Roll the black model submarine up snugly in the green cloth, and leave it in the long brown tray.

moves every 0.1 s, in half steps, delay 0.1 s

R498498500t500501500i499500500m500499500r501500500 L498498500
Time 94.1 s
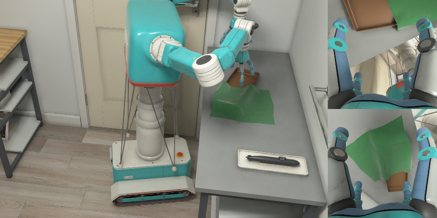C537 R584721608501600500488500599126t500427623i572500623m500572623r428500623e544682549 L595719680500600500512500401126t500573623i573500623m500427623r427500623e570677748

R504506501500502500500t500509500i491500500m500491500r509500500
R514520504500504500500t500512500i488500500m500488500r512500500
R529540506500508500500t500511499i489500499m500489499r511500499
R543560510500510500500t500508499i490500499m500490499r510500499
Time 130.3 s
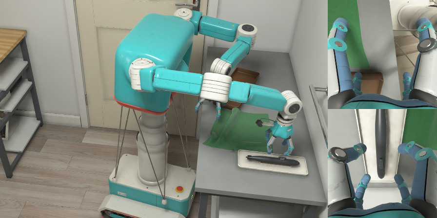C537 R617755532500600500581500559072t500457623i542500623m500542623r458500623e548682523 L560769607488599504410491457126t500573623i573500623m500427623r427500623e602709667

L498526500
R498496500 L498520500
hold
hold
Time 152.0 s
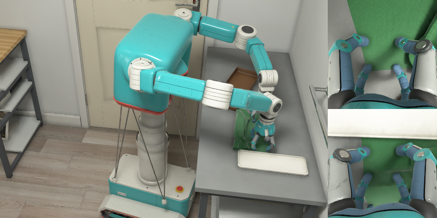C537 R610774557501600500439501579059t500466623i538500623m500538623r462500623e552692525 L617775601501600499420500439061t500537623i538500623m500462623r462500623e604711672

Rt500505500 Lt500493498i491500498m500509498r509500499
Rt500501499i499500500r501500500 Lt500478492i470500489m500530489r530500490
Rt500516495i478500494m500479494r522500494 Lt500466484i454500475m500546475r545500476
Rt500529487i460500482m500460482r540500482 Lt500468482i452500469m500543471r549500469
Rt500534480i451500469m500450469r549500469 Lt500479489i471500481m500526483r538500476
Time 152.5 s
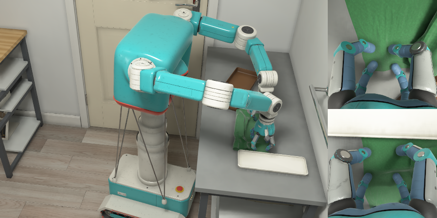C537 R610775557501600500439501579043t500475621i533500621m500532621r467500621e552692526 L617778602499600500420500440002t500510612i507500610m500494610r490500612e604712672

Rt500525484i462500474m500464475r541500473 Lt500520513i516500513m500484513r484500513
Rt500516492i477500487m500478488r526500483 Li513500513m500486513r487500513
Rr526500484 Li511500510m500489510r490500510
R500502498500500500500t500516491i476500485m500478486r528500481 L500502498i506500506m500493506r494500506
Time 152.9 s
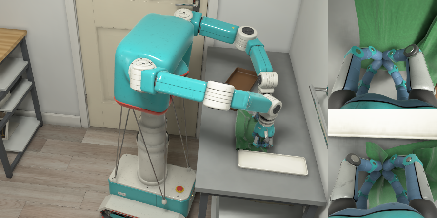C537 R610776557502600500439501579002t500492614i509500613m500508613r488500615e552693526 L617776601500600499420499439010t500514617i510500618m500490618r490500618e604711672

Rt500519488i474500482m500476482r530500477 Li504500505m500496505r496500505
R500506498t500520486i473500480m500475480r530500475 L498510500500500500500i502500504m500498504r498500504
Rt500521485i472500478m500474479r531500473 L498510500i501500503m500499503r499500503
Rt500521483i471500476m500473477r532500471 Li499500502m500501502r501500502
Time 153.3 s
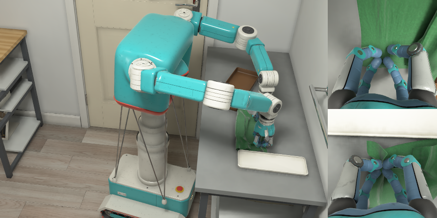C537 R610776557502600500439501579001t500492617i509500615m500507615r489500618e552692526 L617775601500600499421499439019t500522621i510500621m500489621r490500621e604711672

Rt500522483m500473476 Li498500501m500502501r502500501
Rr533500470 Li497500501m500503501r503500501
Li501500501m500498501r503500501
Rt500522482m500472475 Lr502500501
Ri470500475 Lt500485494i481500488m500519488r519500488
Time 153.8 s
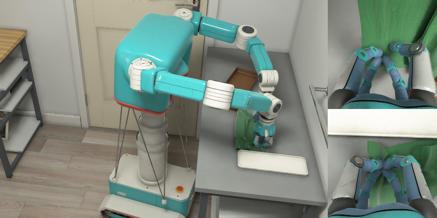C537 R610775557502600500439501579001t500492618i509500616m500507616r489500618e552692526 L617775601500600499421500439023t500526623i509500623m500490623r491500623e604710672

Lt500472485i466500470m500534471r533500470
Lt500466477i462500457m500539457r537500456
Ri470500474r533500469 Lt500479485i463500458m500539458r536500458
Lt500486490i463500459m500538459r536500459
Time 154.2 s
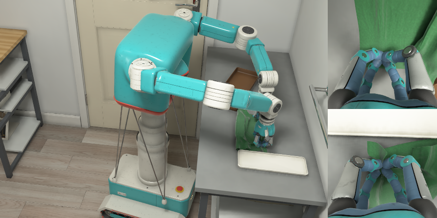C537 R610775557502600500439501579001t500492618i509500616m500507616r489500618e552692526 L617776601500600499421499439000t500506614i504500620m500494620r497500620e604711672

Lt500511509i501500503m500500503r499500503
hold
Lt500508507i499500503r501500503
L502514502t500500502i497500502m500503501r503500503
L502512502t500501501i505500502m500493501r497500503
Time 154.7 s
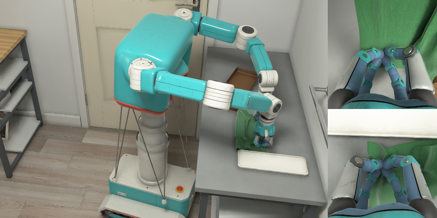C537 R610775557502600500439501579001t500493618i509500616m500507616r489500618e552692526 L617775601500600499420499439010t500515623i505500623m500492623r496500623e604710672

L502500500t500510500i524500498m500480499r475500498
L503486496504500501500t500519500i536500495m500469496r462500495
L501470494t500520500i541500494m500466497r455500493
L499464494i520500500m500483500r478500499
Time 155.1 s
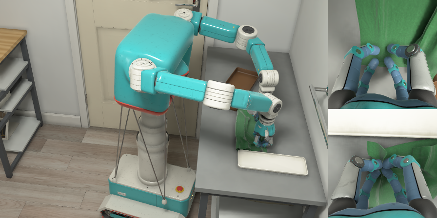C537 R610775557501600500439501579001t500493618i509500616m500507616r489500618e552692526 L617774601500600500421500439034t500524623i522500622m500476622r480500622e604710671

L500476498i504500502m500496501r495500502
Li496500503m500503502r505500504
Li495500502
hold
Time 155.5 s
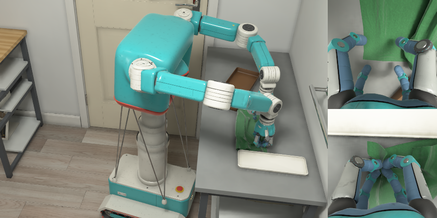C537 R610775557502600500439501579001t500493618i509500616m500507616r489500618e552692526 L617769600500600500420500439063t500537623i540500623m500461623r460500623e604707671

hold
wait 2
L502500500
hold
hold
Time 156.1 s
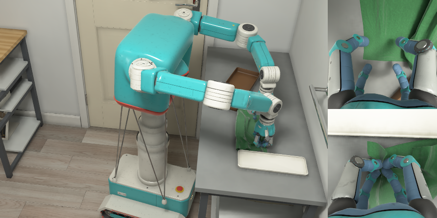C537 R610775557502600500439501579001t500493618i509500616m500507616r489500618e552692526 L617769600500600500420500439062t500537623i538500623m500462623r462500623e604707671

hold
L499490496
L499486496
L499508496
L500536500
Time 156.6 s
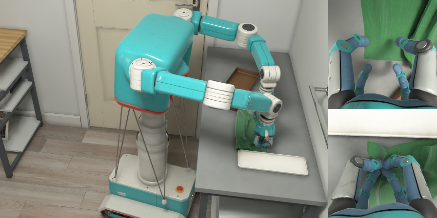C537 R610775557502600500439501579001t500493618i509500616m500507616r489500618e552692526 L617768600500600500420500439062t500537623i538500623m500462623r462500623e604707670

L500540500
L500528500
L498522500
L498520500
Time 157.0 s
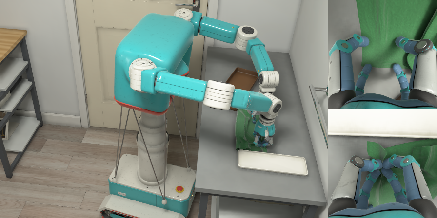C537 R610775557502600500439501579001t500493618i509500616m500507616r489500618e552692526 L617775599500600500421500439062t500537623i537500623m500462623r462500623e603710670

L500528500
L500534502
L498536502
Li501500501
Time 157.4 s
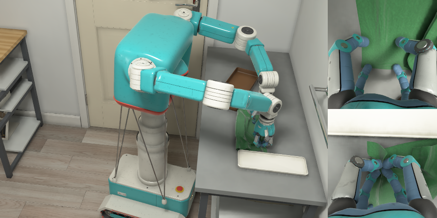C537 R610775557502600500439502580001t500493618i509500616m500507616r489500618e552692526 L617775599501600500421500439062t500537623i537500623m500462623r462500622e603711669

Lm500501501r501500501
hold
Lt500497501i497500501m500504501r504500501
Lt500496501i496500501m500505501
hold
Lt500499500m500500501
Li495500500r505500500
hold
Lt500491498i489500498m500512498r511500498
Lt500476492i468500488m500532488r532500489
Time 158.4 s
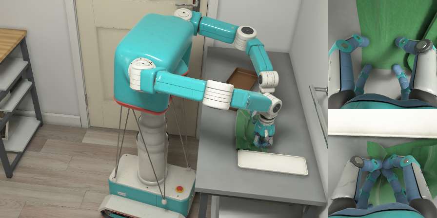C537 R610775557502600500439502580001t500493618i509500616m500507616r489500618e552692526 L617775599501600500421500439062t500537623i537500623m500462623r462500622e603711670

Lt500464483i453500473m500547473r547500474
Lt500463480i458500471m500544471r545500471
Lt500469483i476500484m500524484r525500483
L511516510t500483493i480500490m500522488r521500489
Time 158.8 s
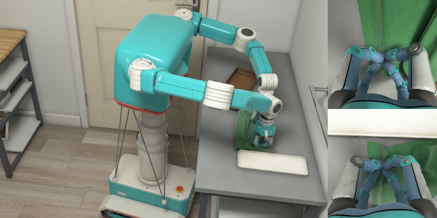C537 R610775557502600500439501579001t500493618i509500616m500507616r489500618e552692526 L616777598499600499420498440007t500512613i507500610m500491611r492500611e603712669

L509518507t500483492i480500489r521500488
Rt500523482 Lt500481490i477500485m500524483r523500484
L509524507t500480487i476500481m500526479r525500480
Rm500472474 L509526507t500479486i475500480m500527478r526500480
Rt500523481r534500468 Lm500527477r526500479
